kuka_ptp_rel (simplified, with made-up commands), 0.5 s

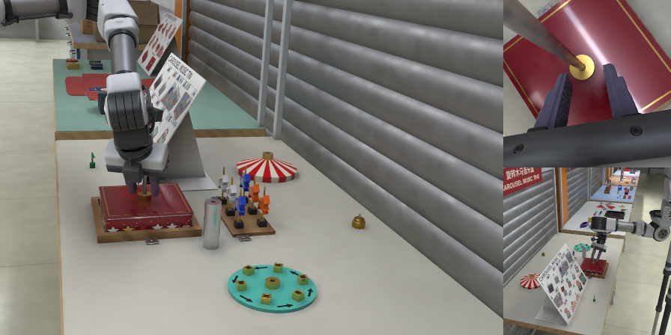R joints -27 101 115 121 104 94 18, 640 -76 76, 21 50 -84, 92 -38 0, 35. Torso joints 678. Base. Camera 496 -1214 509, 29 90 -31, 96 -28 7

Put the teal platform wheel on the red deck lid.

PTP_REL {A1 12.92, A2 -1.29, A3 -1.73, A4 -10.11, A5 1.49, A6 -1.61, A7 11.16}
GRIP(42.0)
